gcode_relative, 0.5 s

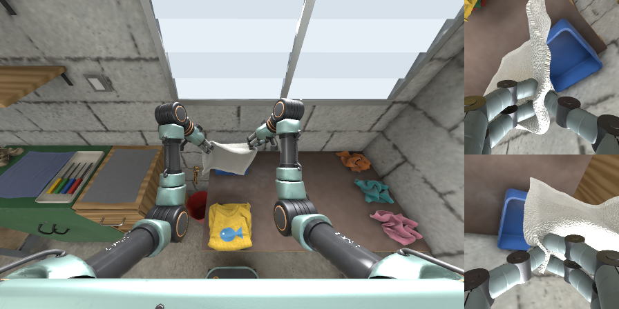R 601 -98 358, 23 33 -91, -37 90 23, 0, tips 0 -5 141, 12 9 145, -12 9 145. L 590 110 358, 27 -33 -91, 76 65 -1, 3, tips 0 9 143, 12 -11 145, -12 -11 145. Base. Head 0 50. Camera 132 0 857, 64 0 -77, 0 -100 0

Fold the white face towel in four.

T2 G91 G1 X0.0 Y0.0 Z0.0 A0.0 B0.0 C0.0 S0.0
